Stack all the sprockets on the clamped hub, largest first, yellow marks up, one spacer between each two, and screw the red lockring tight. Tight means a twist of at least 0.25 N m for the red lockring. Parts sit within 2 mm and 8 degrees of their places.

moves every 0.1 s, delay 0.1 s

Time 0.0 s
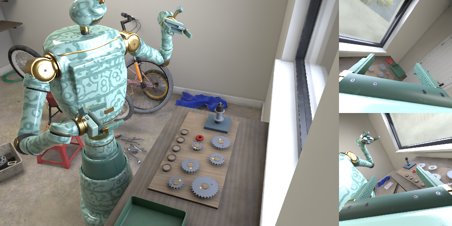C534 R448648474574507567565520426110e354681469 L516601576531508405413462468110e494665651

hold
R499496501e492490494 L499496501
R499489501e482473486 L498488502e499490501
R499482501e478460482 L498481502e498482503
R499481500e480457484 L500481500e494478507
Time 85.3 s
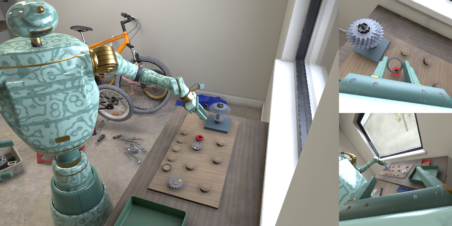C534 R383639402594507534532520407110e281661429 L551688531566575492489499401043e461656584

L540481545500501500500e514482504
L537486541501501499500
L531493535501501499500
L520504522
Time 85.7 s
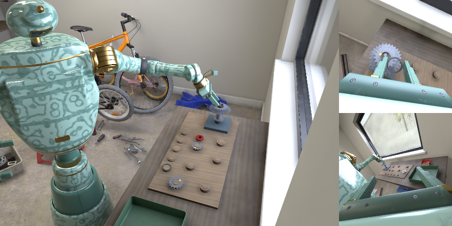C534 R383639402594507534532520407110e281660429 L568681549566575491487499401043e467648586

L509511511
L502513504
L500509502
L499506501
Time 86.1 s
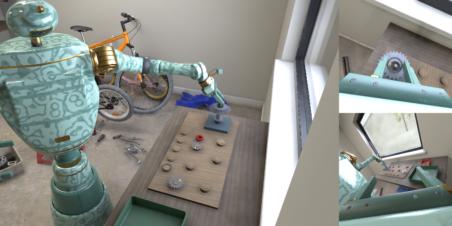C534 R383639402594507534532520407110e281660429 L574684555567574491486500401043e469647585

L499504500
hold
hold
hold
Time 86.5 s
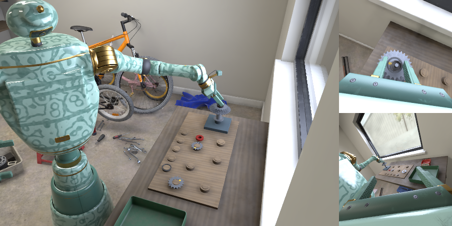C534 R383639402594507534532520407110e281660429 L574685555566574491487500401043e469648585

L500500500
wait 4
L499500498
L499501497501500501500
L499502497
hold
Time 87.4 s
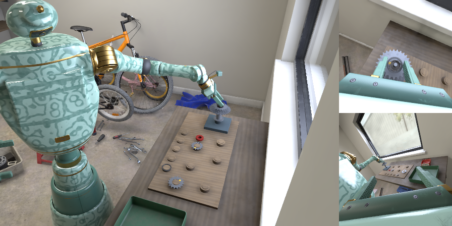C534 R383639402594507534532520407110e281660429 L574686554566575492486501401043e470648585

L500502500
L500502500
L499503500
L499503500
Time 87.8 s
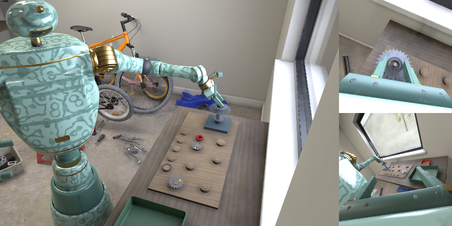C534 R383639402594507534532520407110e281660429 L574687554566575492486501401043e470648584

L500504500
L500504500
L500504500
hold
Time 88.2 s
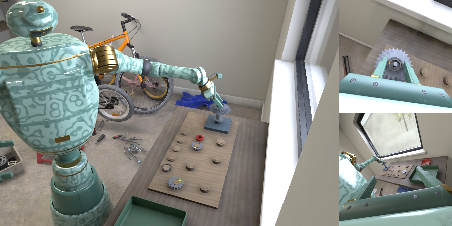C534 R383639402594507534532520407110e281660429 L574689554566575492487501401043e470648584

hold
hold
L500500500500500500510
L500500500500500500509
hold
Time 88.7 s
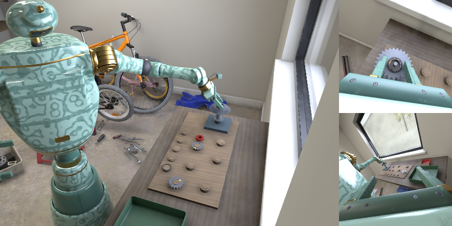C534 R383639402594507534532520407110e281660429 L574689554566575492487501401053e470649584

hold
L497497501
L492492501
L484486495500500500531
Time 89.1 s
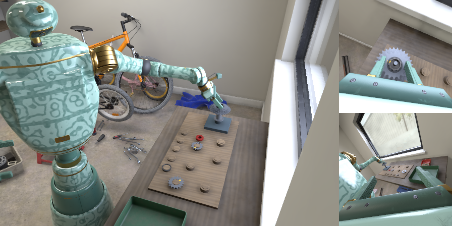C534 R383639402594507534532520407110e281660429 L573688554566575492486501401052e469649584

L473482484500501500500e483508504
L468487469500502500500e483519497
L469499453500502499500e490520492
L471509442500503499500e497517489
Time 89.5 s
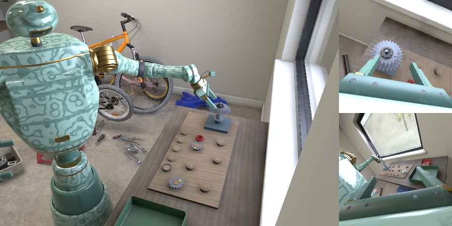C534 R383639402594507534532520407110e281660429 L560683542566574490485501401083e462654585

L472512439500503499500e502516487
L472513439500504500500e506516484
L472512439500504500500e509517482
L472511439499504499500e511517478
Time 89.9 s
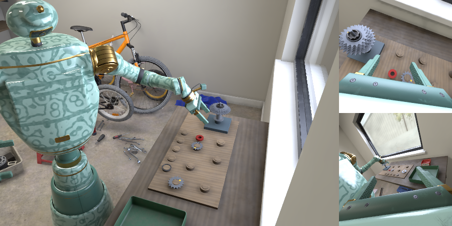C534 R383639402594507534532520407110e281660429 L547688517567573487480501402083e464661578

L471512439499504499500e511519474
L471512440500504500500e511520470
L471511440500504500500e511521465
L471511439499504499500e508523460
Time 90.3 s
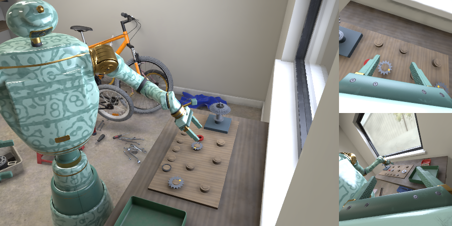C534 R383639402594507534532520407110e281660429 L536693495567573484476501403083e467667569

L471512439499504499500e503524456
L471512439499504500500e499523453
L470512439499504500500e496521451
L471514442499504499500e493518453
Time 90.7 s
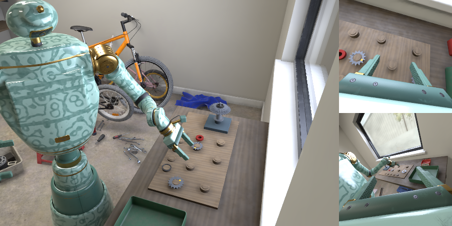C534 R383639402594507534532520407110e281660429 L523697469567572480471501404083e469677550

L473517445499504499500
L478520456
L486521474499502500500
L493518489
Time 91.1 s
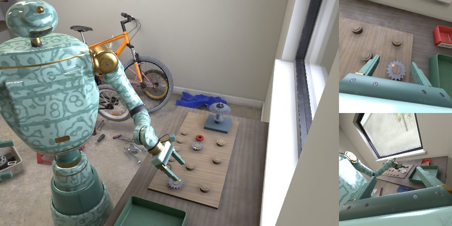C534 R383639402594507534532520407110e281660429 L513705448567571477468500405083e465683532

L498512498
L500506501
hold
hold
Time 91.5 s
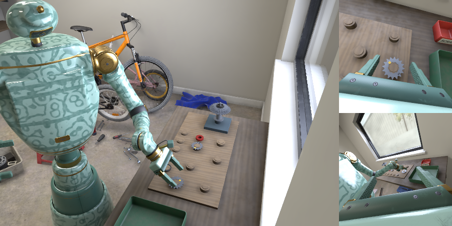C534 R383639402594507534532520407110e281660429 L512709447567571476467500406083e465684531

hold
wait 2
L499503500
L498507500499500500500
L498512501498500499500
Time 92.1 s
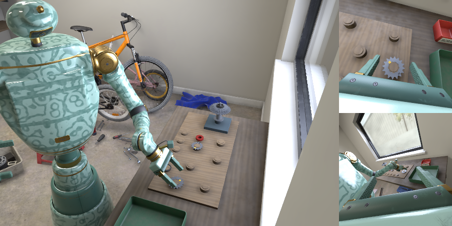C534 R383639402594507534532520407110e281660429 L512710447566571476466499406083e465684531

L498515501497500499500
L499513501
L499508501
L500504501
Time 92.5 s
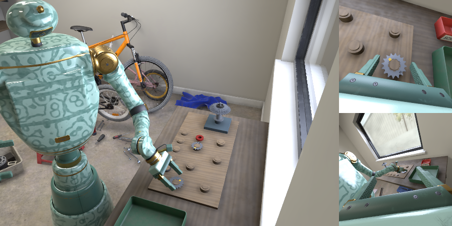C534 R383639402594507534532520407110e281660429 L511716447567570474466497406083e465683533

L500502500500500500474
L500500500
hold
hold
hold
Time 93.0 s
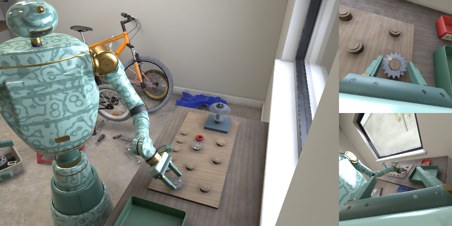C534 R383639402594507534532520407110e281660429 L511716447567570474466497406067e465683533

hold
L500498500
L500492500
L501485501
L505476509500498500500
L511470519500495500500
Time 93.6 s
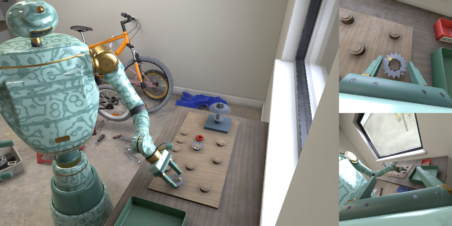C534 R383639402594507534532520407110e281660429 L511712447567570474467497406067e465683533

L520473535501493500500
L527480549501491500500
L531483556501490500500
L532484557501489499500
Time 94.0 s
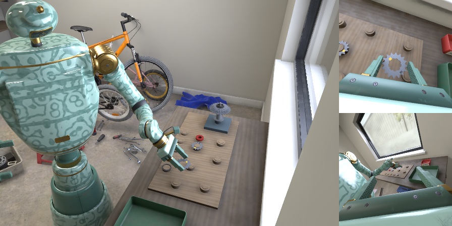C534 R383639402594507534532520407110e281660429 L521702463569570481477497403067e466682541

L532485557501489499500e501488531
L531485556501489500500e499488529
L531484557501490500500e500487527
L531484557501490500500
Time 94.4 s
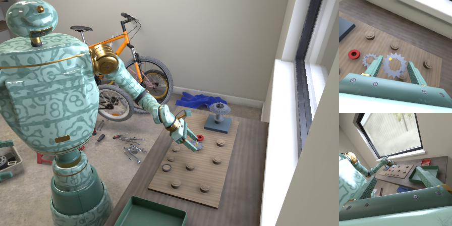C534 R383639402594507534532520407110e281660429 L534696487571570492491498400067e467676554

L531484557501489500500
L531484556501489500500
L531485557501489500500
L531485557500490500500
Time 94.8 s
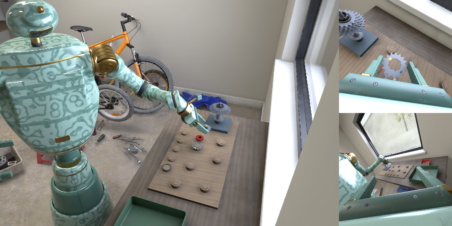C534 R383639402594507534532520407110e281660429 L550688513571570505508499400067e468669567

L531485557500490500500e502489512
L530484556501490500500
L530485556501490500500
L530487555501490500500
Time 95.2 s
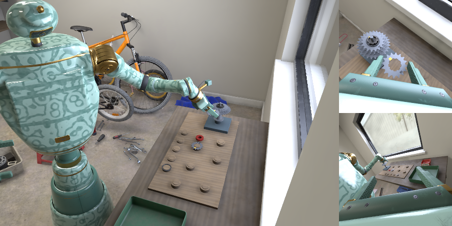C534 R383639402594507534532520407110e281660429 L563682537569571515522500402067e470663572

L526493550501491500500
L522498542501492500500
L514506527
L506512512500498499500
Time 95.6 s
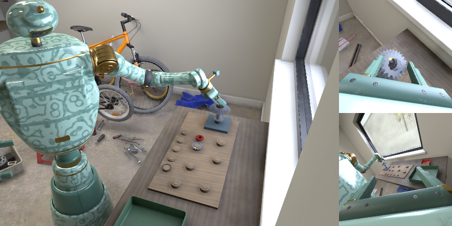C534 R383639402594507534532520407110e281660429 L573681553567571522531500405067e473659573

L501512504500499499500
L499509501
L499506500
L500503500
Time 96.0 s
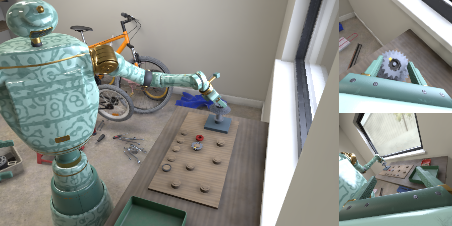C534 R383639402594507534532520407110e281660429 L574685555567571523532500405067e472660573

L500501500
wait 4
L500500500500499500500
L499502500
L500504501500499500500
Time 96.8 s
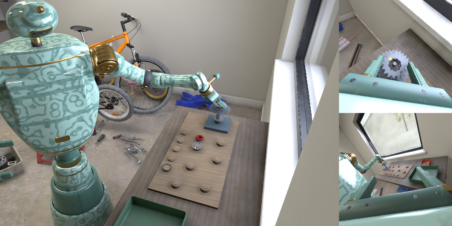C534 R383639402594507534532520407110e281660429 L574686554567571523533500406067e472660573

L501504501500499500500
hold
L498501500
L498501501
